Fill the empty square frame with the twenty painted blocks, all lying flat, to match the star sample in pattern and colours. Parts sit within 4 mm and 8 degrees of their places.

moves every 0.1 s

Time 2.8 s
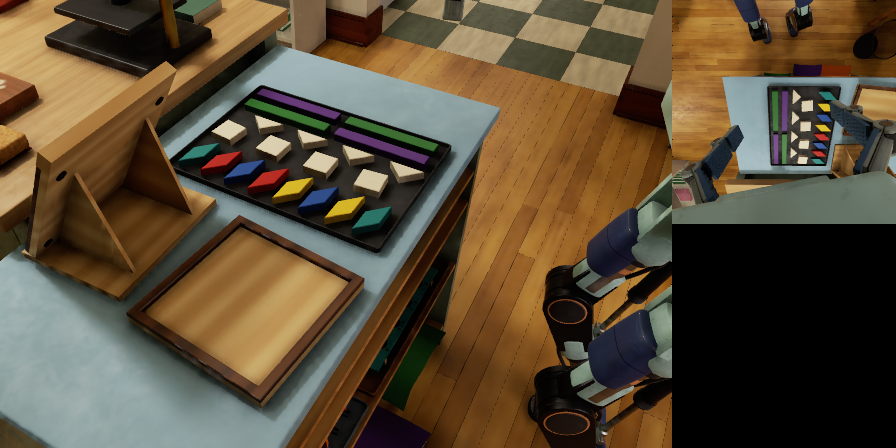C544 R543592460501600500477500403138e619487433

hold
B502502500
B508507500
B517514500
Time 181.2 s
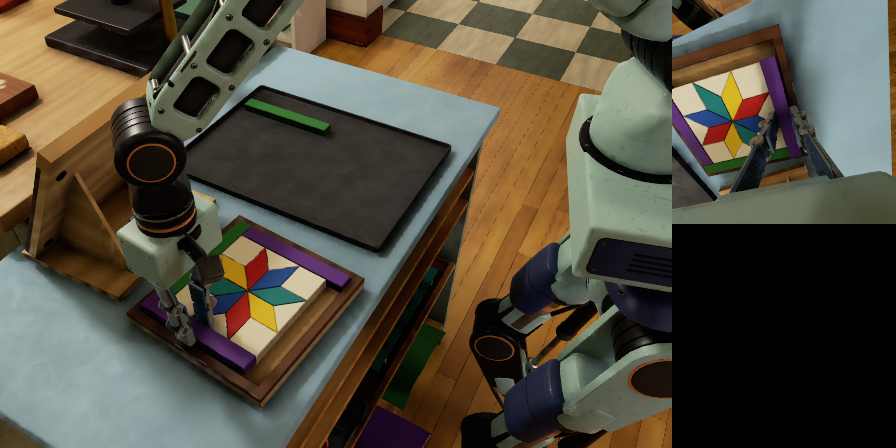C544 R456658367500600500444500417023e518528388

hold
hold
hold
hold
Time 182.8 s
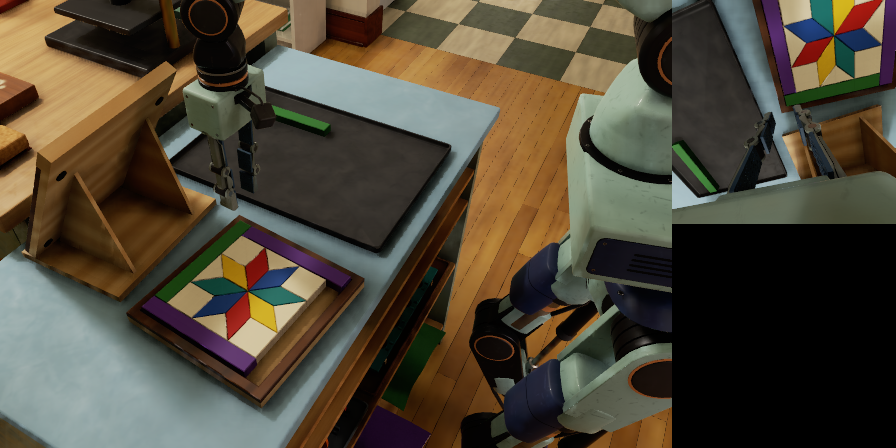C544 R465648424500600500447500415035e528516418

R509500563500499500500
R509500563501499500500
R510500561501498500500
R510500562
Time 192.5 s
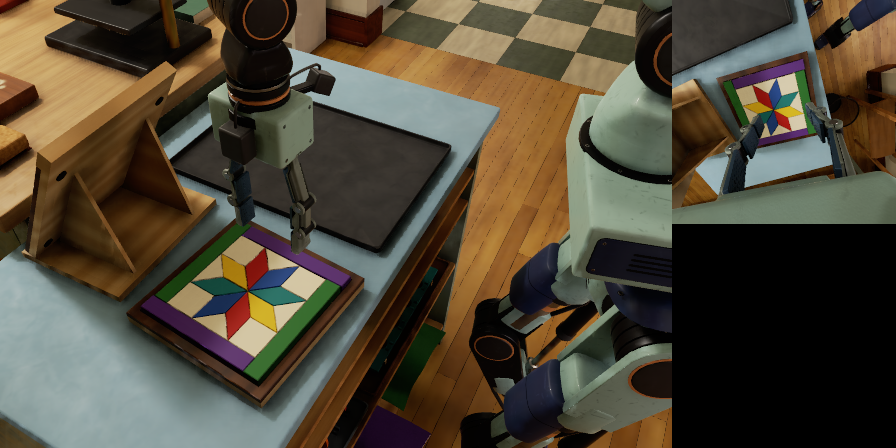C544 R481631384500600500583500444075e542503414

R499500503501500500540
R500500500501500500540
R500500500500500500528
hold
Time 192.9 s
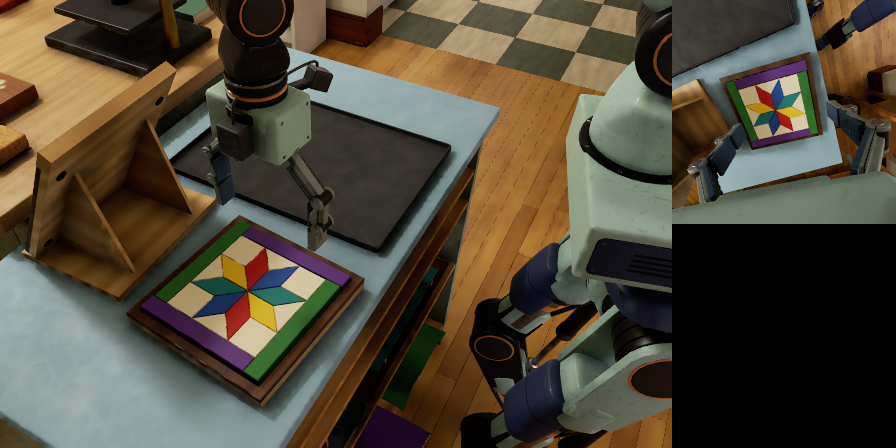C544 R480630385500600500583500445137e542503414

hold
hold
hold
hold
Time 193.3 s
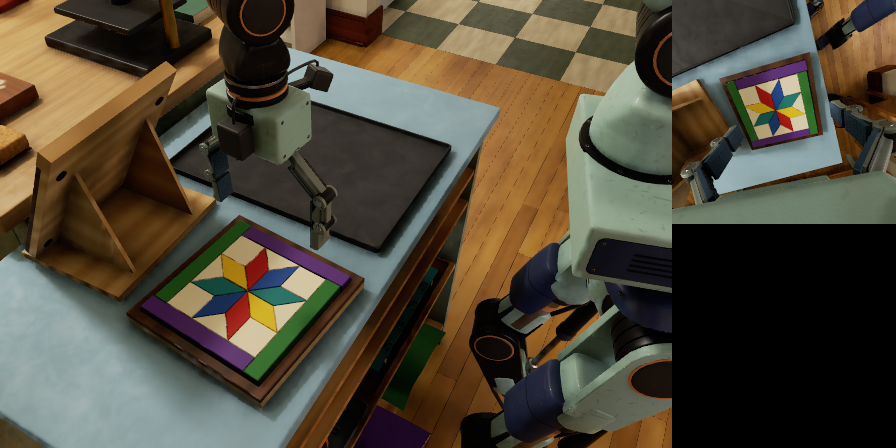C544 R481630385500600500583500445138e542503415

hold
hold
hold
hold
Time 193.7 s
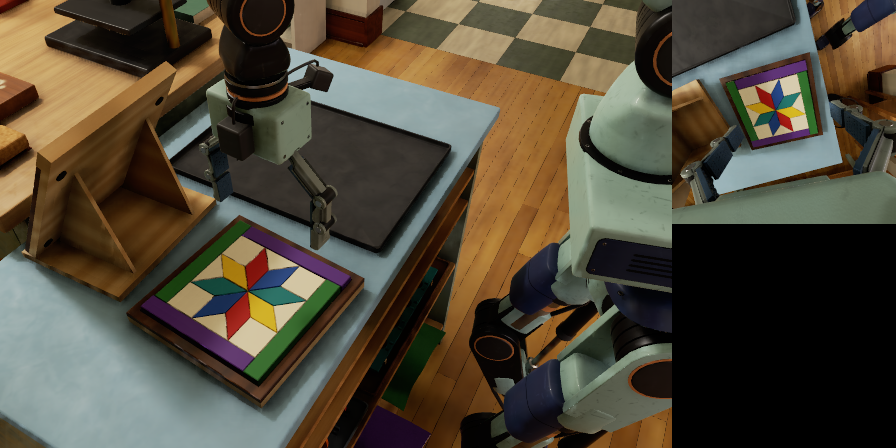C544 R481630385500600500583500445138e542503415

done
